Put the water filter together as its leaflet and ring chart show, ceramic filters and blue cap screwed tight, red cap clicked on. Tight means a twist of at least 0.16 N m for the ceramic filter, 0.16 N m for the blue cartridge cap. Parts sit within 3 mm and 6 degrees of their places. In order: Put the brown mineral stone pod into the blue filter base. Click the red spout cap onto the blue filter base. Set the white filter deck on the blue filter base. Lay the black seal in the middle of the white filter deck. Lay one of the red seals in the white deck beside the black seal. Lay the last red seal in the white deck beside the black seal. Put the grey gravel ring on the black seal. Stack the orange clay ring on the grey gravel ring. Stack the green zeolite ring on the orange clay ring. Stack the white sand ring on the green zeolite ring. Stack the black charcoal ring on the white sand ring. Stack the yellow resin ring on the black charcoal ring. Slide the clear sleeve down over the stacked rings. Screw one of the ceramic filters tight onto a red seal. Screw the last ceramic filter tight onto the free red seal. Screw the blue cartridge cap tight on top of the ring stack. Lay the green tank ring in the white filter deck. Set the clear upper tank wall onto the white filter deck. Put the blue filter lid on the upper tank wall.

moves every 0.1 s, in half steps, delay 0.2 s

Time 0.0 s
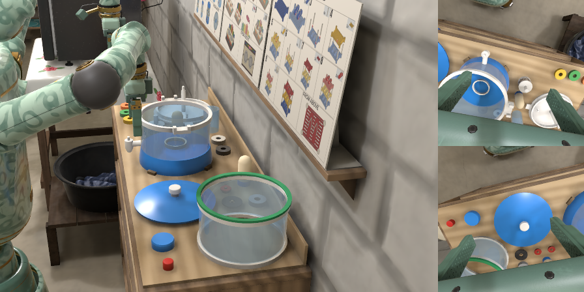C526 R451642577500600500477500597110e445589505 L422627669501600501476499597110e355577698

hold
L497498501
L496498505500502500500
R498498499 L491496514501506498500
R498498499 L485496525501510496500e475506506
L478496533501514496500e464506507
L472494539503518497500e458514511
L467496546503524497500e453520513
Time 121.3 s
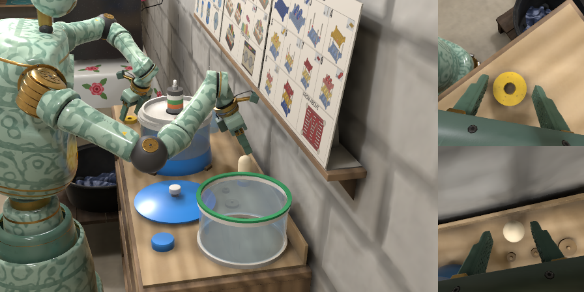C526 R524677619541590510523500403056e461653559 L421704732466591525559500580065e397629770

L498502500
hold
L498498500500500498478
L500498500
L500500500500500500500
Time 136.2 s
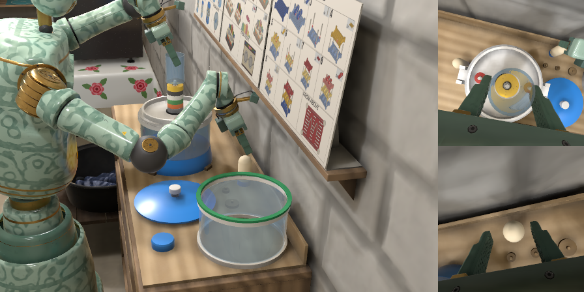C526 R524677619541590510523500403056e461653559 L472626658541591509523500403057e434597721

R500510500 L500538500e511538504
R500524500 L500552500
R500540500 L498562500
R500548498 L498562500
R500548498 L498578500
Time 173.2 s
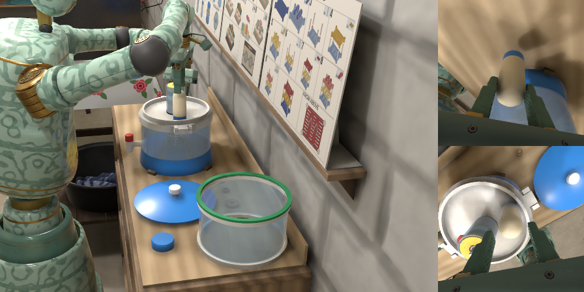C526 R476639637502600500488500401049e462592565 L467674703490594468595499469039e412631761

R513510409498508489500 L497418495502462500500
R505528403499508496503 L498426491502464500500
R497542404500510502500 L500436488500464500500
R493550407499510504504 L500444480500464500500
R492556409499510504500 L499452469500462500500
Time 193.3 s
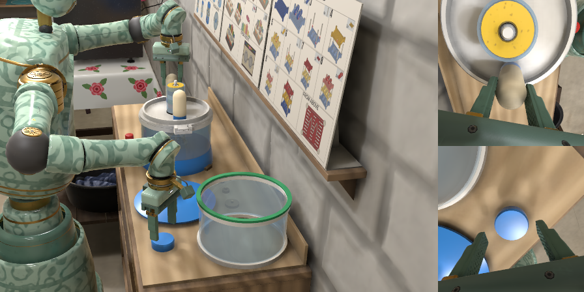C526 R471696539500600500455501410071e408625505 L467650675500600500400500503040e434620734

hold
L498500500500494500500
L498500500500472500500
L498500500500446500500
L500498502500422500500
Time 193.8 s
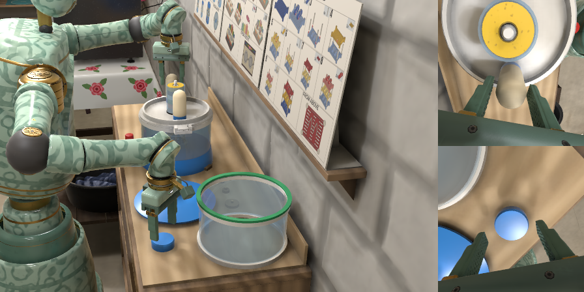C526 R471696539500600500455501410071e408625505 L467650675500600500400500499049e434619734

L500498500500406500500
L498498500500398500500
L498498500500396500500
L498498500500398500500
L500498500500398500500
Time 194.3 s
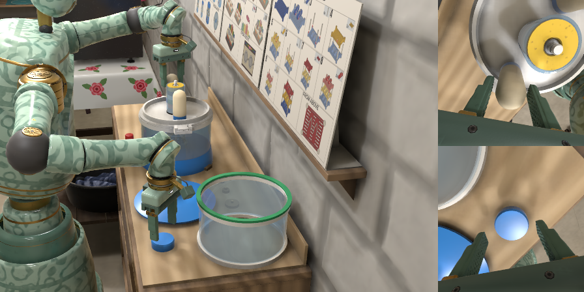C526 R471696539500600500455501410071e408625505 L467650675499600500432500427049e432609736

L498498502500398500500
L498498502500398500500
L498500500500398500500
L500500500500398500500
L500498500500398500500
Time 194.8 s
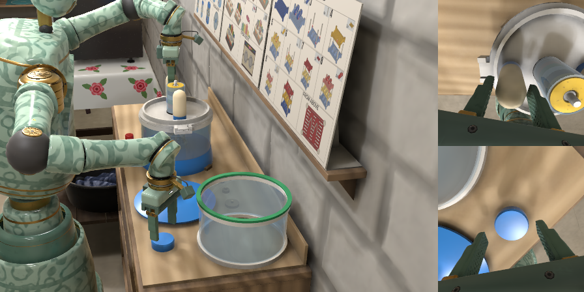C526 R471696539500600500455501410071e408625505 L467650675500600500531500405049e428598736

L498498500500398500500
L498498500502400500500
L500498500502398502500
L500498500500396500500e484454479
L498498500500398500500
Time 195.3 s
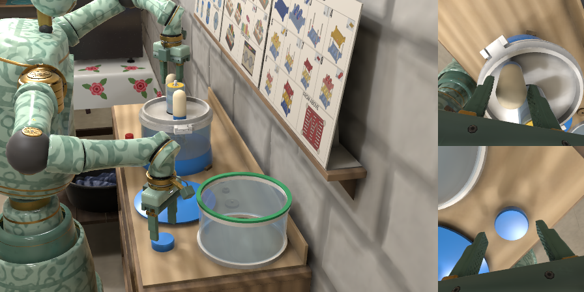C526 R471696539500600500455501410071e408625505 L467650675500600500592500461049e424587733

L498498500500400500500
L500500500500398500500
L500500500500398500500e494486491
L498498502500398500500e498496498
L498498502500398500500e498498500
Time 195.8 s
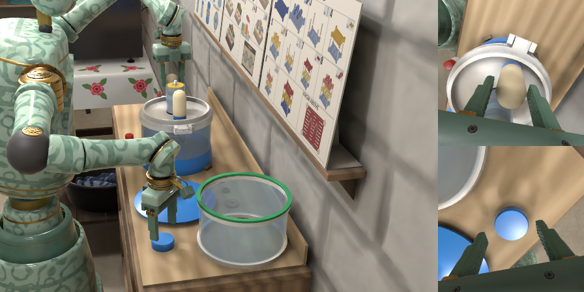C526 R471696539500600500455501410071e408625505 L467650675500600500578500562049e420578728

L498498500500398500500e500500500
L500500500500398500500e504506503
L500498500500398500500e502502500
L498500502500398502500e498498500
L498500500500398500500e500500498
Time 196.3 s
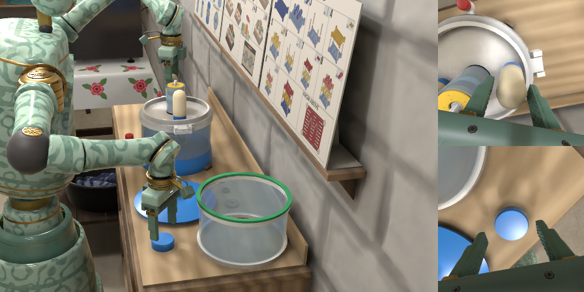C526 R471696539500600500455501410071e408625505 L467650675501600500504500600049e420578729

L500498500502396500500e502502500
L500498500500396500500e501498496
L498500500500398500500e495490493
L498500500500402500500
L498498500500412500500
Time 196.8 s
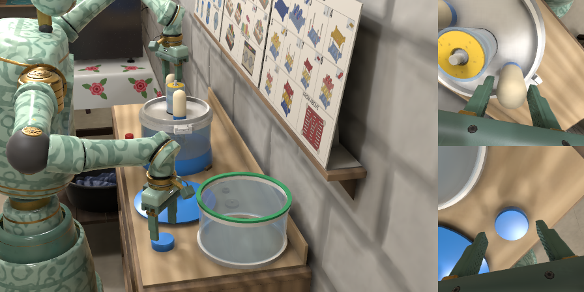C526 R471696539500600500455501410071e408625505 L467650675500600500414500552049e420577728

L498498500500432500500
L500498502500462500500
hold
hold
L498498500500500500485
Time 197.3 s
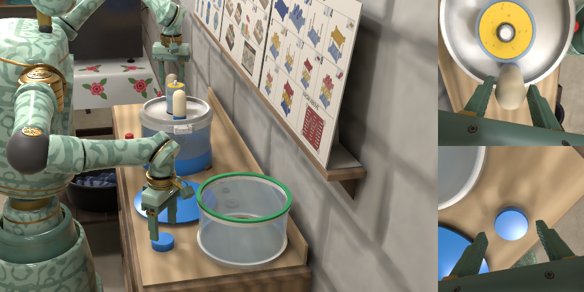C526 R471696539500600500455501410071e408625505 L467649675500600500400500503049e418572723

hold
hold
hold
L498500500500506500500
L498500500500528500500
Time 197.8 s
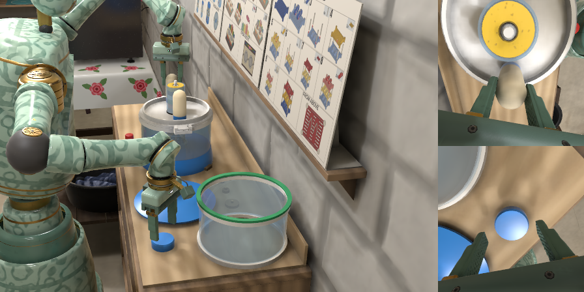C526 R471696539500600500455501410071e408625505 L467649675500600500400500503039e417572723

L498500500500554500500
L500500500500578500500
L500500500500596500500
L498500500498602500500
L498498500498602500500
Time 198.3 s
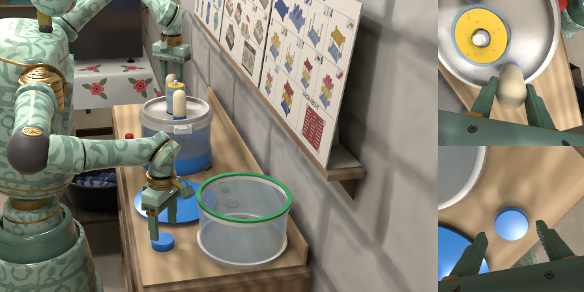C526 R471696539500600500455501410071e408625505 L467650675500600501417500556039e421578728

L498498500498602500500
L500498500498602500500
L500498498498602500500
L498498498498602500500
L498498500498602500500
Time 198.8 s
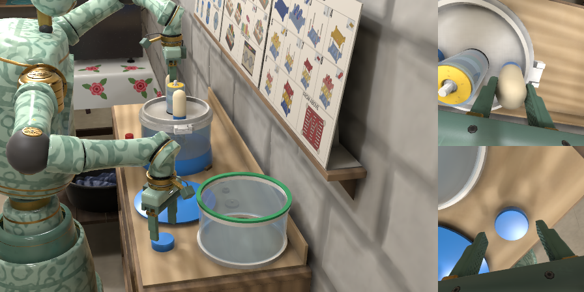C526 R471696539500600500455501410071e408625505 L467650675500600501499499600039e425589734

L498498500498602500500
L498498500498602500500
L498498498498602500500
L500498498498602500500
L500498500500602500500
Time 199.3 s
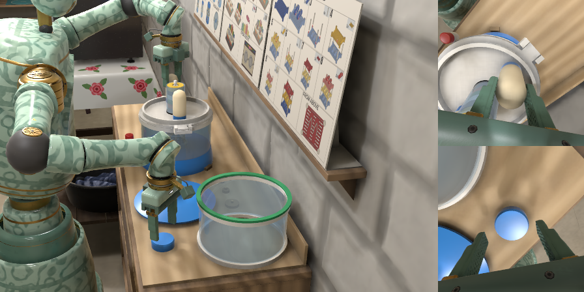C526 R471696539500600500455501410071e408625505 L467650675501600500581499558039e429601737

L498498500500602500500
L498498500500602500500
L498498500500602500500e514544492
L498498500500602500500
L500498498500602500500
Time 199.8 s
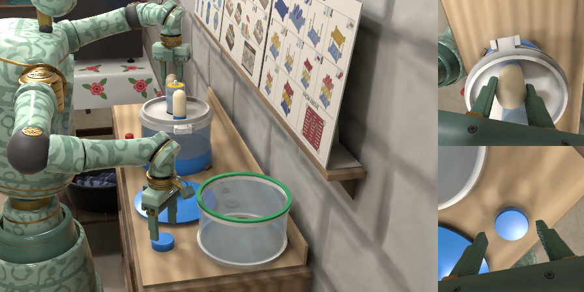C526 R471696539500600500455501410071e408625505 L467650675500600500594500466039e432612737

L500498498500602500500e505512493
L500498500500602500500e500502500
L498498500500602500500e500502500
L498498500500602500500e500500500
L498498500498602500500e500498500
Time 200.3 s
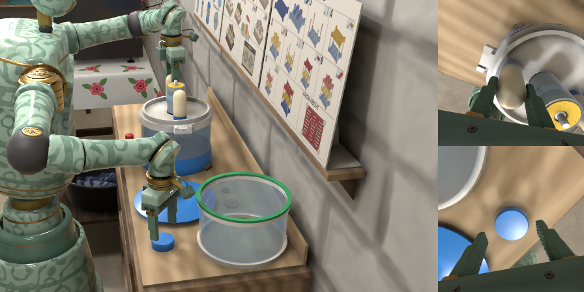C526 R471696539500600500455501410071e408625505 L467650675500600500517500401039e433617735

L498498500498604500500e500498500
L498498500498604500500e500500500
L498498500498602500500e500500500
L498498500498602500500e500502500
L498498500498604500500e500502500
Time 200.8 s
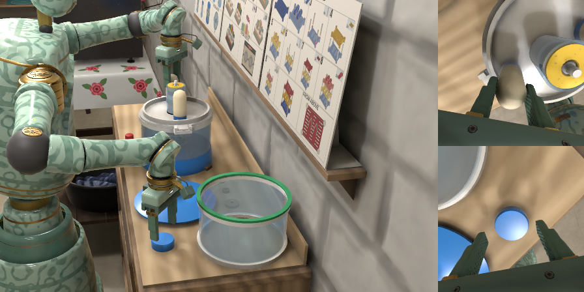C526 R471696539500600500455501410071e408625505 L467650675500600501436500423039e433616735

L498498500498600500500e500504500
L498498500498588500500
L498498500498568500500
L500498500498538500500
hold
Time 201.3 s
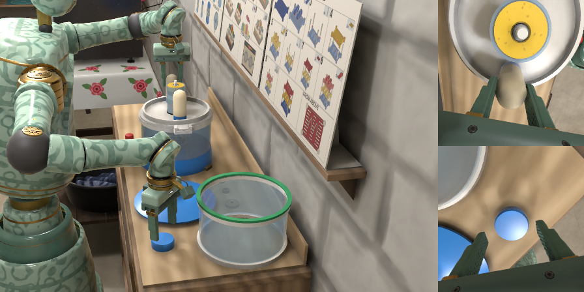C526 R471696539500600500455501410071e408625505 L467650675500600501400500497039e434619735

L498498500500502500500
hold
hold
L498498500500500500514
L498498500500500500510
hold
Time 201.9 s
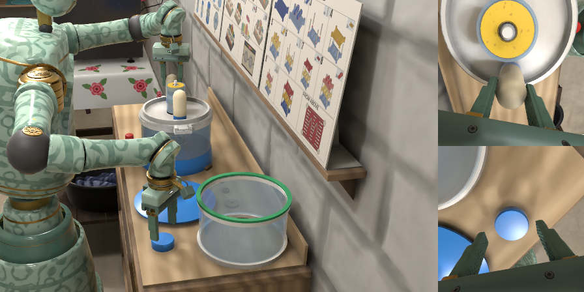C526 R471696539500600500455501410071e408625505 L467650675500600501400500503042e434619735

hold
L500498500500496500500
L500498500500474500500
L498500500500448500500
L498498500500424500500
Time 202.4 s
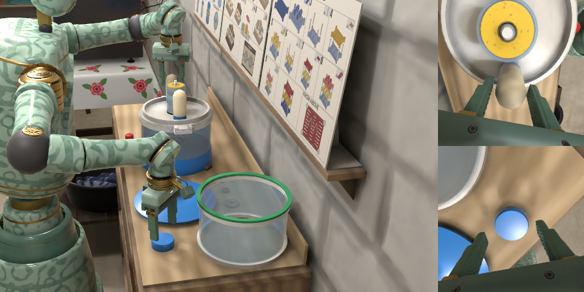C526 R471696539500600500455501410071e408625505 L467650675500600501400500499049e434618735

L500498500500410500500
L500498500500402500500
L498500502500402500500
L498498502500404500500
R498500500 L498498500500402500500
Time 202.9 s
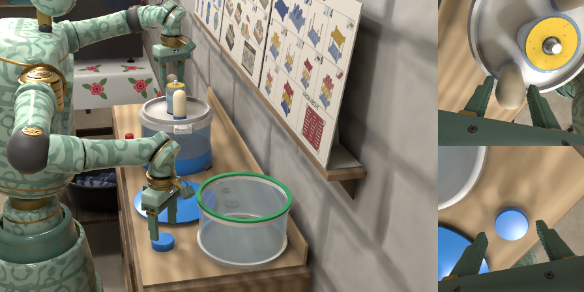C526 R471696539500600500455501410071e408625505 L467650675500600501436500423049e431608736

R498508502 L498498500500402500500
R496518501 L498498500500402500500
R496528501 L500498500500402500500
R496536501498502500500 L500500500500406500500
R498532502 L500500500500418500500
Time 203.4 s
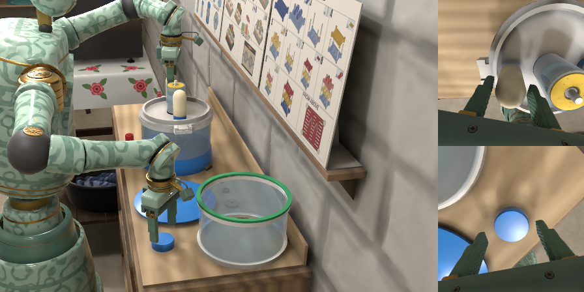C526 R470700539500600500455501410071e409625505 L467650675500600500523500403049e428598736

R500524502500500500500 L498498500500434500486
R500516500 L498498500500462500500
R498510500500500500479 L498498500500492500500
R498506500 L498498500500526500500
L498498500500552500500
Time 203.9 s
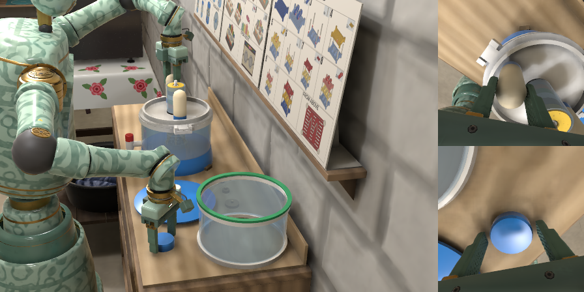C526 R470706539500600500455500411059e411626506 L467650675500600500566500425039e426592735

L500498500500574500500
L500498500500588500500e511532504
L500498500500594500500
L500498500498596500500
L500498500498596500500
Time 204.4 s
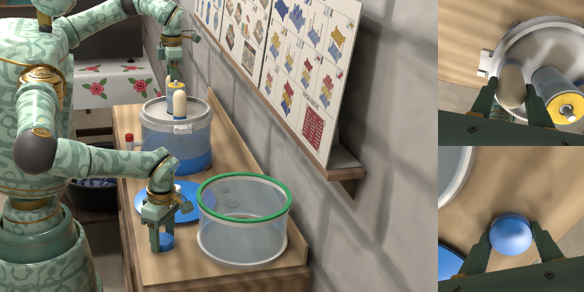C526 R470706539500600500455500411056e411626506 L467650675500600500511500401039e429600736

L500498500498594500500
L500498498498580500500
L498498498498564500500
L498498500498540500500
hold
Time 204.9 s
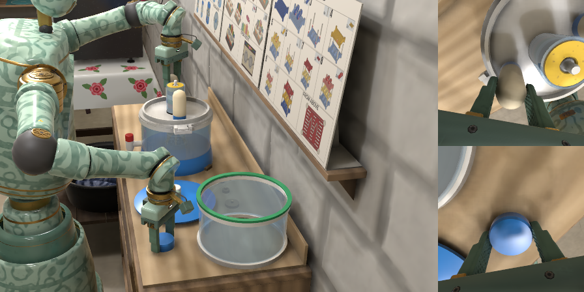C526 R470706539500600500455500411056e411626506 L467650675500600500436500423039e432609736

L498498498500506500500
hold
L498498498500504500514
L498498498500504500510
L500500500500502500500
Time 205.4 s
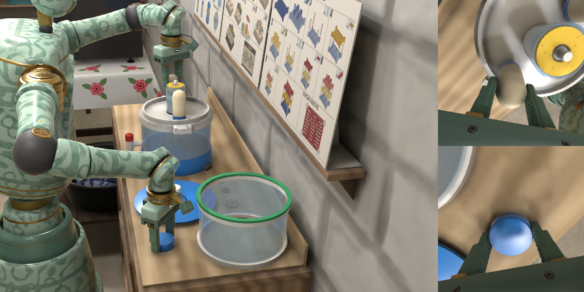C526 R470706539500600500455500411056e411626506 L467650675500600500428500431042e432610736

hold
hold
L498498500
hold
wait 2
R498490500500500500490 L500486500
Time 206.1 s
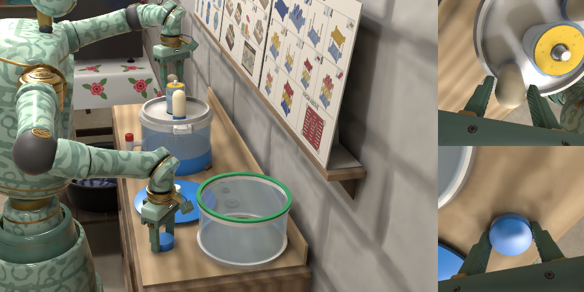C526 R470706539500600500455500411056e411626506 L467650675500600500427500431049e432610736

R500476502500498500500 L500472500
R500452510500490500500 L498456500
R500436522500480500500 L498448502
R502434533500472500500 L496458511498500498500
R503438541500466500500 L491474525496500497500
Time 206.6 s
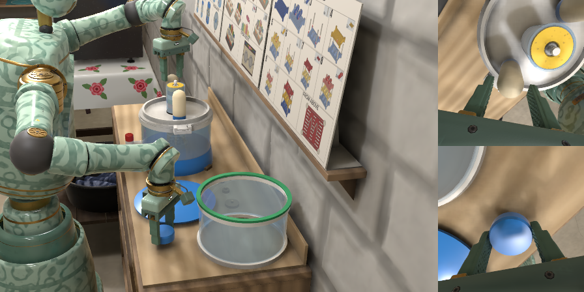C526 R470697542500600500462500408056e409625506 L467641675500600500427500431049e431604735

R503440549500462498500 L485490546494500497500
R503444551500462498500 L480502563496500497516
R502446553498462500500 L475512583
R502448555500462500500 L473516595500500500519
R504448558500462498500 L475522601
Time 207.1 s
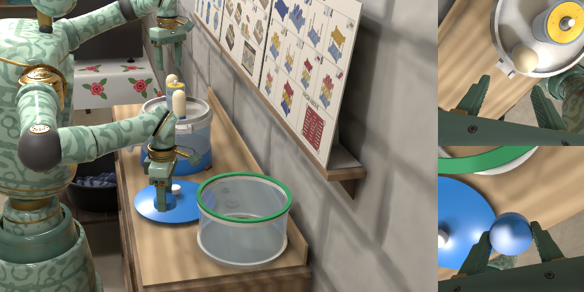C526 R471680556502600499499499400056e416624507 L462640692503600497427500431079e423606748

R503448560500462498500e544486516 L477526602502500502510
R501450561500462498500e549480519 L481526604504500503500
R501450563500464498500e549476523 L481524602504500503500
R503452564500464498500 L484524597504500503500
R503452564502462498500 L486520587504500503500
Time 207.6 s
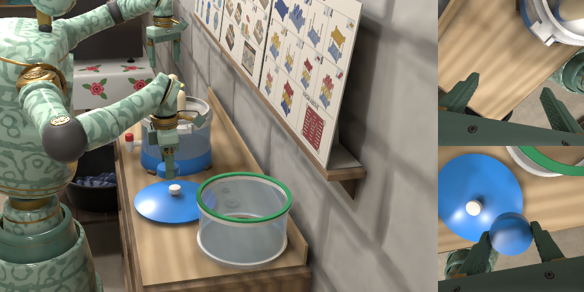C526 R472668571504600500530499405056e428620512 L457646717502600498427500431090e406614765

R500452565502462498500 L489516563504500503500
R500452565502464498500 L493508537
R500454565502462498500 L497504518
R500454567502462498500 L499500506
R500454569502464498500
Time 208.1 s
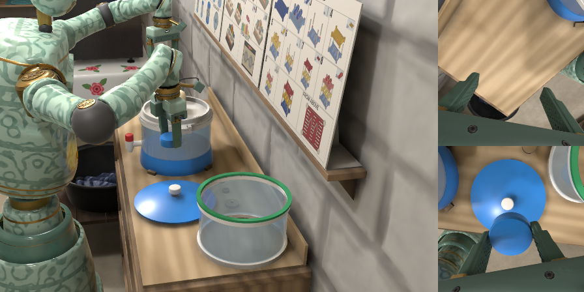C526 R473654590505600503565500424056e441614522 L454650732500600500427500432090e397617770

R499456571502462498500e544466551
R499458571502462498500
R499458575502462500500
R496462577502464500500
R496466577500464500500
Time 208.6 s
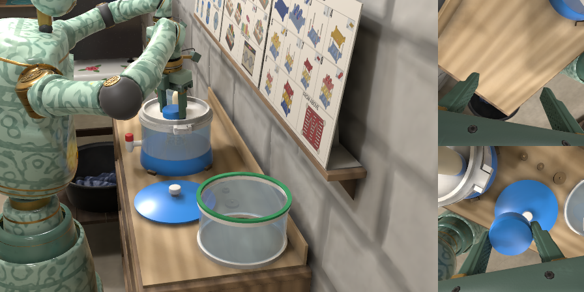C526 R473643608503600506585500448056e453605537 L454650732500600500427500432090e398617770

R498472579500462500500
R497478581500462500500
R495484582498464500500
R495490582496464499500
R496496579496466499500
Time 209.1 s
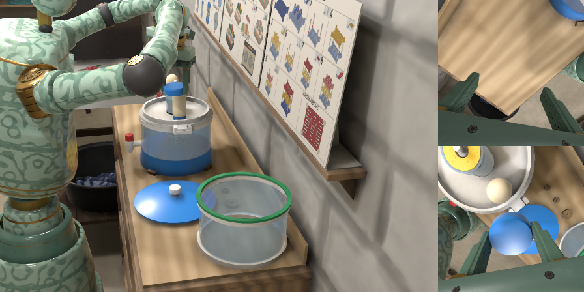C526 R472636632500600504599500484056e463600558 L454650732500600500427500432090e398617770

R497500571494470499500
R497502552496478499500
R498502532498486500500
R500502512
R500500502500498498500
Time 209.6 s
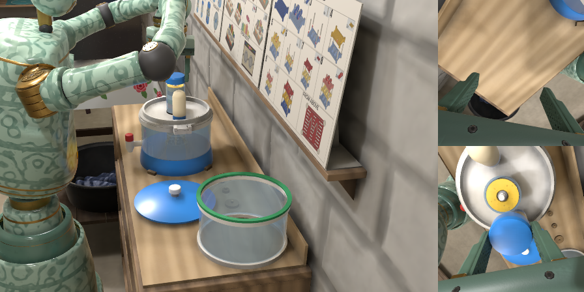C526 R472636646500600500600500505056e466599576 L454650732500600500427500432090e398617770

hold
R498498500500500500500
hold
R498500510
R498500522
